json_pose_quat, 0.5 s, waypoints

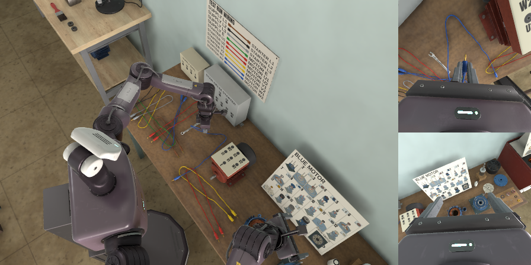R 592 -271 526, 68 0 -73, 0 -100 0, 110. L 479 366 181, -2 -5 -100, -31 -95 5, 11. Base. Camera 251 -364 1520, 13 47 -87, 96 -26 0
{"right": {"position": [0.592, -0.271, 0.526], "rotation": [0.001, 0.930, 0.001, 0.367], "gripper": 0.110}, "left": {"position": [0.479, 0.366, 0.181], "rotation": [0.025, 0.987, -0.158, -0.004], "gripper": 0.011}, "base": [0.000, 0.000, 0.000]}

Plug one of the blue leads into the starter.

{"left": {"position": [0.559, 0.420, 0.131], "rotation": [-0.040, 0.982, 0.094, 0.162], "gripper": 0.000}}
